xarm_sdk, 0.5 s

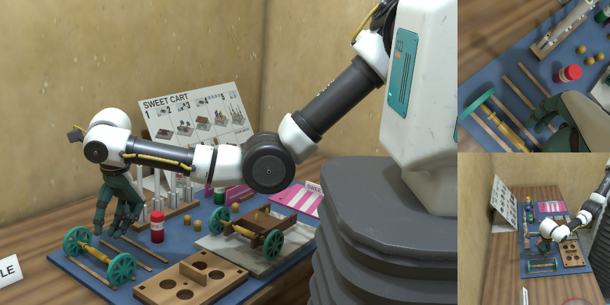R 551 -245 102, 25 43 -87, -42 -76 -50, 34, tips 15 22 124, 23 71 126, 7 72 125, -10 40 66, -22 39 60. Base. Camera 298 663 617, 1 -94 -34, -100 -2 3
arm.set_servo_cartesian([550.8, -244.8, 102.3, -150.3, -0.4, -29.3])
arm.set_gripper_position(303)
arm.move_thumb(15.2, 22.3, 124.3)
arm.move_index(23.4, 71.4, 125.6)
arm.move_middle(6.7, 71.8, 125.4)
arm.move_ring(-10.0, 40.4, 65.6)
arm.move_little(-21.6, 39.1, 59.8)
base.move(0.0, 0.0, 0.0)

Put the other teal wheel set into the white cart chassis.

arm.set_servo_cartesian([567.9, -240.6, 102.0, -149.9, 0.0, -39.8])
arm.set_gripper_position(305)
arm.move_thumb(15.3, 22.1, 124.3)
arm.move_index(23.3, 71.5, 125.6)
arm.move_ring(-10.1, 40.2, 66.0)
arm.move_little(-21.4, 39.1, 59.9)
